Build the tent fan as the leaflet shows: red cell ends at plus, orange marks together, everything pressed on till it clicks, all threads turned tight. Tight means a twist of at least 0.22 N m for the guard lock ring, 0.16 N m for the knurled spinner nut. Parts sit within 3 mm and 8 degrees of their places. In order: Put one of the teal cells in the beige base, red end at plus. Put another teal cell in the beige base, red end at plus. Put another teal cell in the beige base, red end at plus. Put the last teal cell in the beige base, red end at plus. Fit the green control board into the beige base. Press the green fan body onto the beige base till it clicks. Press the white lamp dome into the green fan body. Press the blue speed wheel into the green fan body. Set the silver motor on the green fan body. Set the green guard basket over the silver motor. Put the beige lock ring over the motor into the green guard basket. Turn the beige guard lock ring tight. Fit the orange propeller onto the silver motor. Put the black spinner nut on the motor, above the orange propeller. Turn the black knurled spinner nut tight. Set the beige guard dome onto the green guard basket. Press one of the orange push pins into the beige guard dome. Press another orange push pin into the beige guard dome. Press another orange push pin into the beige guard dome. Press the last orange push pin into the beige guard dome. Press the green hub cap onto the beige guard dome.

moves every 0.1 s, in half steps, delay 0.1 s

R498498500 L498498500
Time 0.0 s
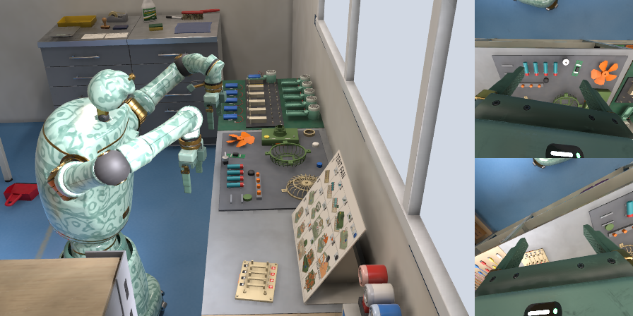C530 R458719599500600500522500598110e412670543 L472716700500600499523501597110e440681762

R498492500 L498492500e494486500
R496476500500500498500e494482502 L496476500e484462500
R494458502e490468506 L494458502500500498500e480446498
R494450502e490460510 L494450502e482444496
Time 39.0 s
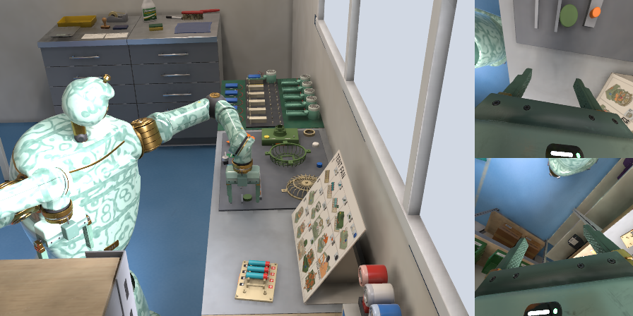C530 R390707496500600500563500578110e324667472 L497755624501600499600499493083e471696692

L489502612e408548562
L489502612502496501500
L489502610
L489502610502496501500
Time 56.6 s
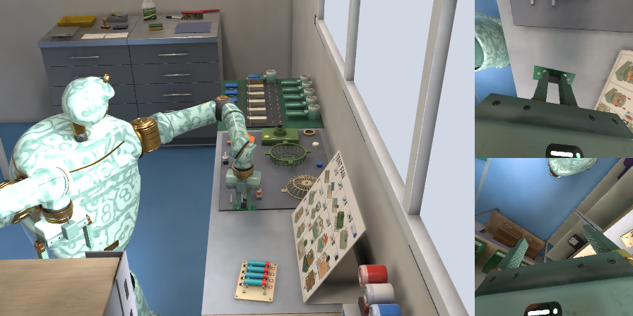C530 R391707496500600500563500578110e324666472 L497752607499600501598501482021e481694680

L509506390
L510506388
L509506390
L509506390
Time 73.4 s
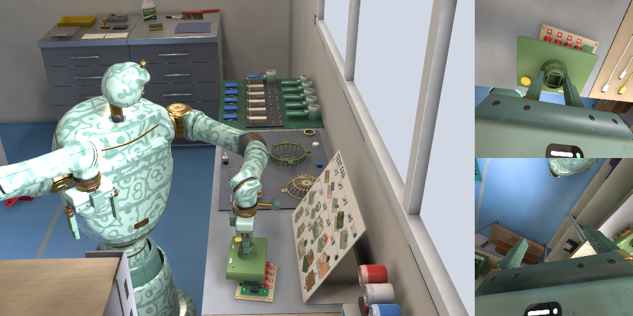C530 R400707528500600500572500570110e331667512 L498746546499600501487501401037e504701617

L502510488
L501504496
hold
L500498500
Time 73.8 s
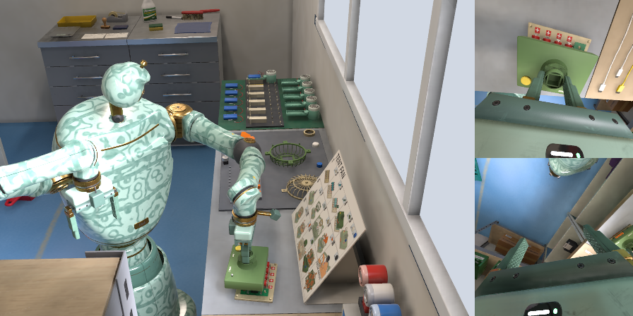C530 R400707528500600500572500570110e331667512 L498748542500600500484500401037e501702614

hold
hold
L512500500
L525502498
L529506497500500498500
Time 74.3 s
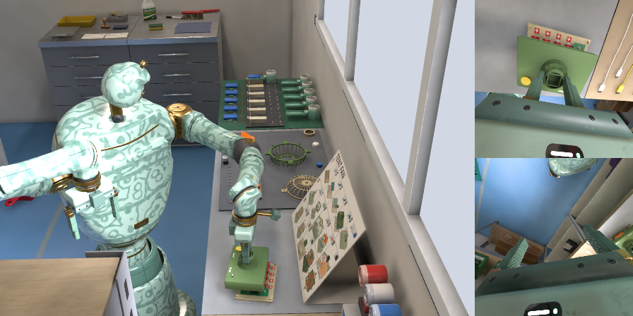C530 R400707528500600500572500570110e331667512 L499749542500600500484500401037e501703614

L529512497501500496500
L519520497
L506526499
L500526502
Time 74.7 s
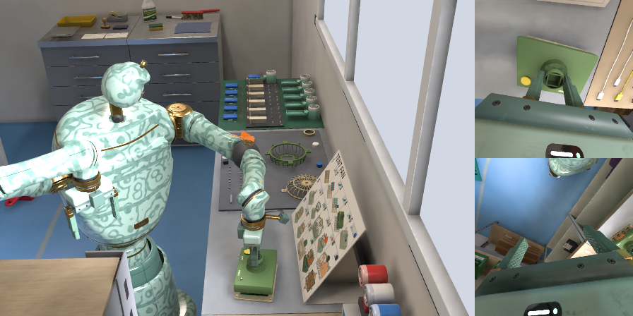C530 R400707528500600500572500570110e331667512 L505752541502600501484501401037e500704613

L500526502
L498524502
L498522502
L500528502
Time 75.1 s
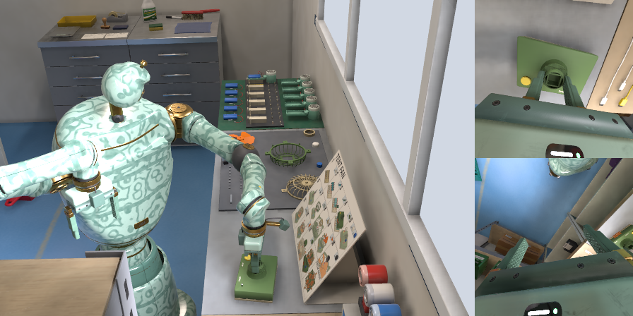C530 R400707528500600500572500570110e331667512 L505757541502600500484501401037e500707613

L500534502
L500534500
hold
L500528500
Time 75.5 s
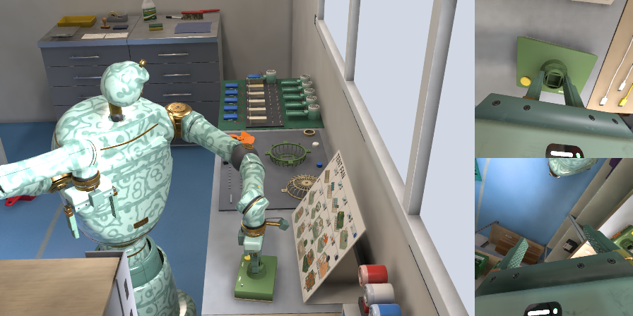C530 R399707528500600500572500570110e331667512 L505757541502600500484500401037e500708613

L500522500
L498516500
L498512500
L498510500
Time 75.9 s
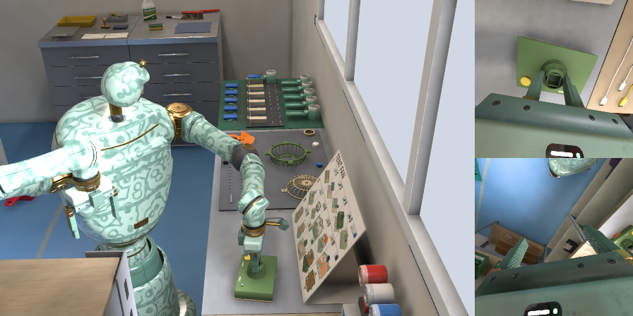C530 R400707528500600500572500570110e331667512 L505757541502600500484500401037e500708613

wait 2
L498506500
L498500500
L498496500
L498492500
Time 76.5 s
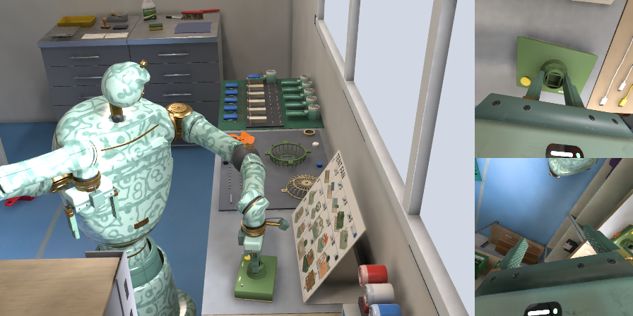C530 R400707528500600500572500570110e331667512 L505757541502600500484500401037e500708613

hold
hold
L500494502
hold
hold
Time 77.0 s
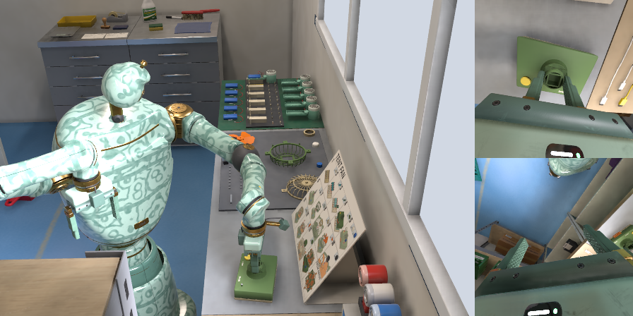C530 R400707528500600500572500570110e331667512 L505757541502600501484501401037e500707613

L498496502500500500511
hold
hold
hold
L500500500
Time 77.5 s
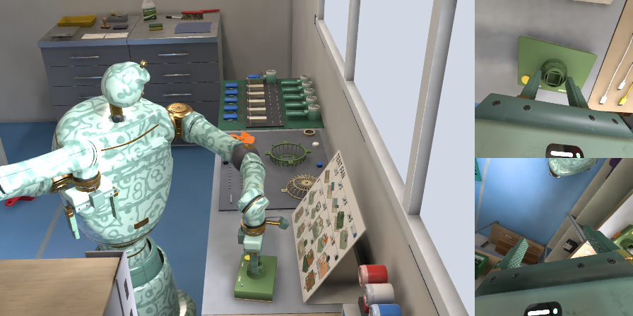C530 R400707528500600500572500570110e331667512 L505756541502600501484501401048e500707613

L500490500
L502474502
L504456511500492500500
L508444524500484500500
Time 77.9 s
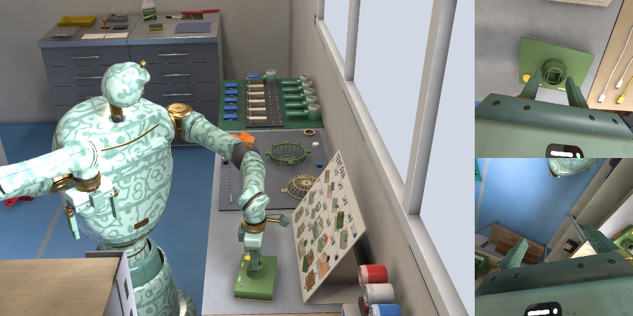C530 R400707528500600500572500570110e331667512 L505753541502600501485501401048e500706613

L516452546500476500500
L525470565500470500500
L531488577500466500500
L530502581500466502500
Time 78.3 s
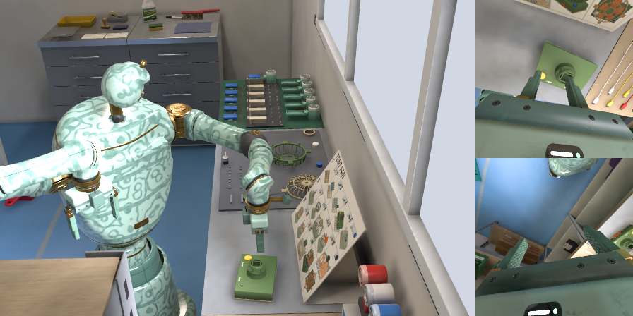C530 R400707528500600500572500570110e331667512 L509744552502600501504500400048e507700621

L530510581502466502500
L530514581502466500500
L530516581500466500500
L528518580500466502500
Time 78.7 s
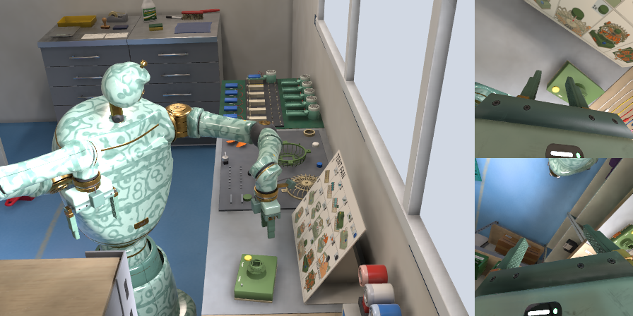C530 R400707528500600500572500570110e331667512 L516746569502600501529500404048e516700638

L527518574502468502500
L523514563502474500500
L516510546502484500500
L511506530500492500500
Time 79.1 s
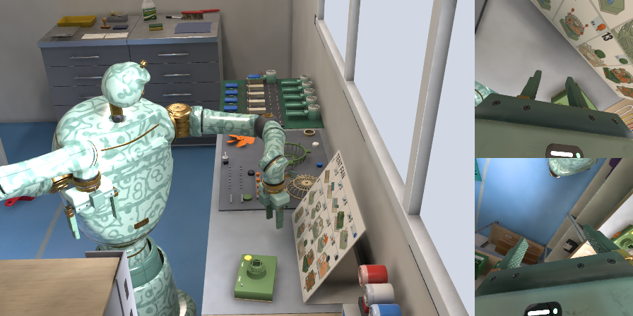C530 R400707528500600500572500570110e331667512 L521749584501600501549501413048e519700654

L505502515
hold
hold
hold
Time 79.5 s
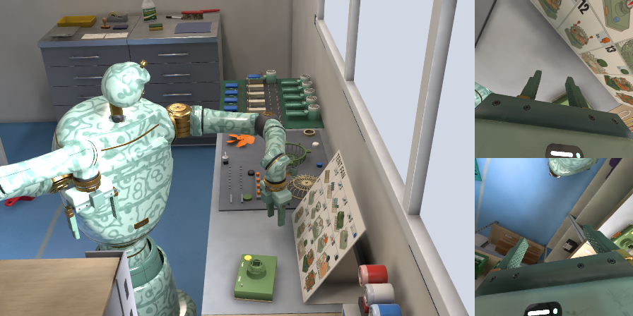C530 R400707528500600500572500570110e331667512 L522750586501600501551501414048e520701658

L500500502
B497502500
B490509500
B481518500
B474525500
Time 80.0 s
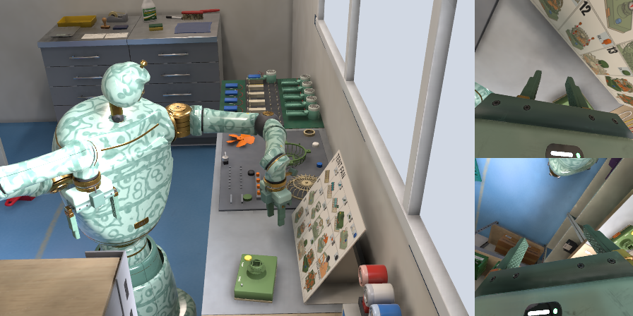C530 R400707529500600501572500570110e331667515 L522750588501600502551501414048e520701660

B471527500
B474525499
B481518499
B490509500
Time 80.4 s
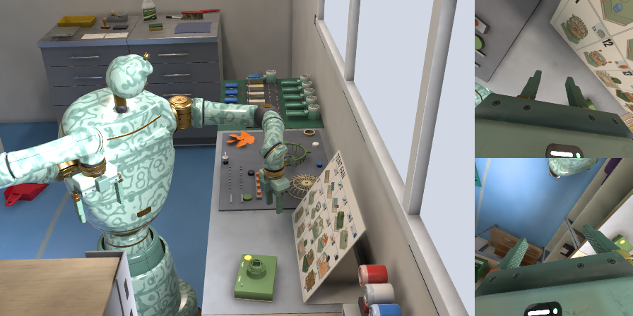C530 R399707547500600500572500570110e330667530 L522750605501600501551500414048e520701676

hold
hold
hold
L500498502
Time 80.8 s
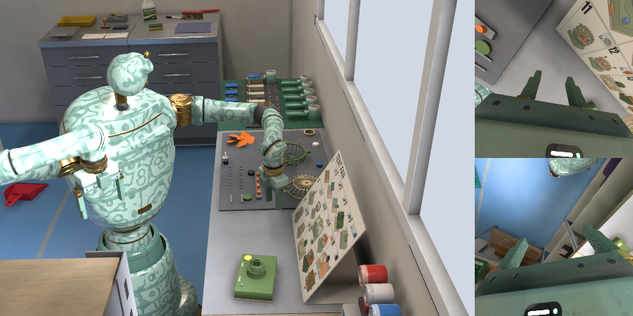C530 R399707549500600500572500570110e330667534 L522750608501600501551501414048e520701679

hold
hold
L502498511500496500500
L505498527500490500500
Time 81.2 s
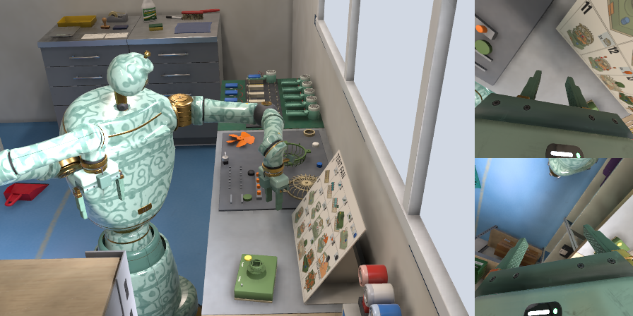C530 R399707549500600500572500570110e330667534 L522750608501600501551501414048e520701679

L509498550500480500500
L516498570500472500500
L520498583500468500500
L521498589500464500500
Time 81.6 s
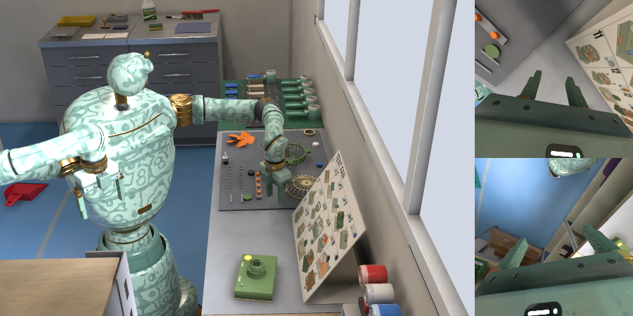C530 R399707549500600500572500570110e330667534 L524750618501600501562500422048e520700689

L520498591500464500500
L522498591500464502500
L523498589500464502500
L523498589500464500500
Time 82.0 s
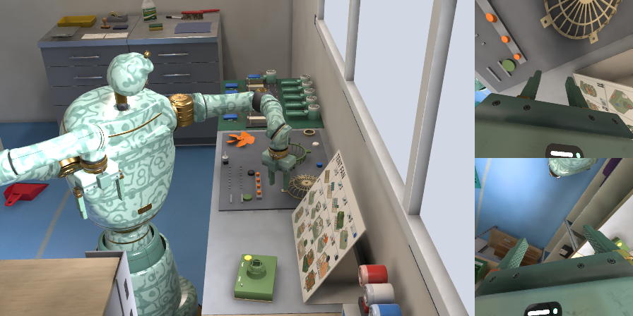C530 R399707549500600500572500570110e330667534 L529750637501600501581500441048e517699708

L525498590500464500500
L525498590502464500500
L527498590502464500500
L527498588500464500500
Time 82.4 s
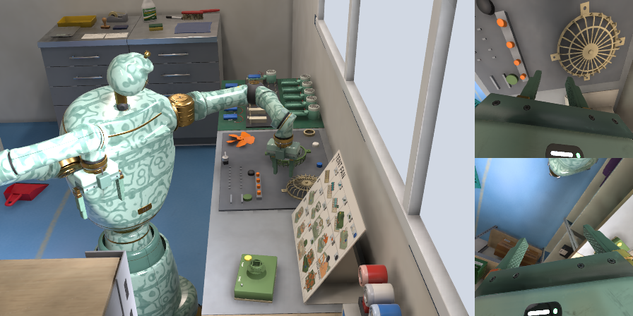C530 R399707549500600500572500570110e330667534 L534749657500600501594500465048e510697724

L529498588500464500500
L529498588500464500500
L531498587500464500500
L533496587500464500500
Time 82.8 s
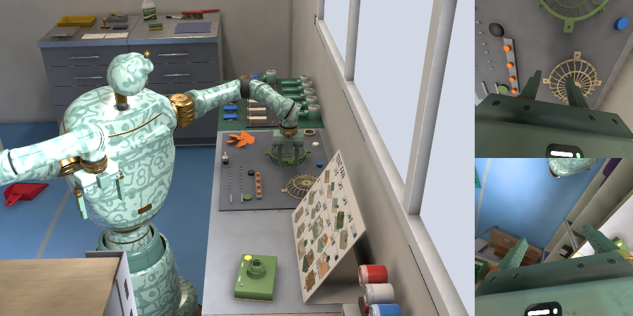C530 R399707549500600500572500570110e330667534 L541749676500600500600501492048e501696736

L533498585502464500500
L535498586502464498500
L538498584500464498500e478502522
L540498584500464498500
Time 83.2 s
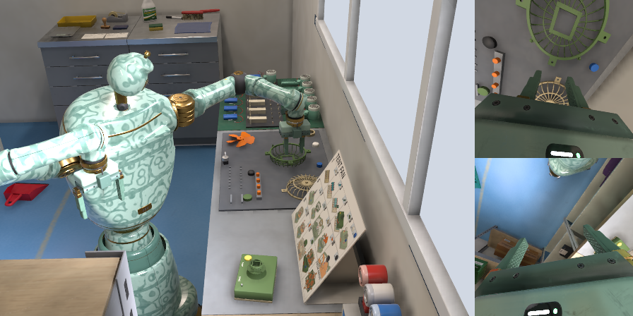C530 R399707549500600500572500570110e330667534 L548749694499600500598501519048e495695743

L542498583500464500500
L544500581502464500500
L545500579502464498500
L545502579500464498500
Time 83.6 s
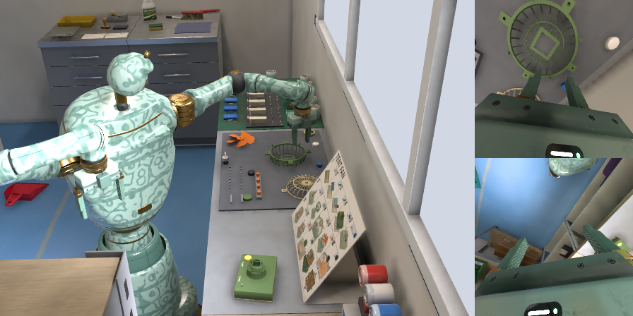C530 R399707549500600500572500570110e330667534 L557749712499600500589501545048e493695745

L544508581500464498500
L546512581502464498500
L545520577502464498500
L542530573500464498500
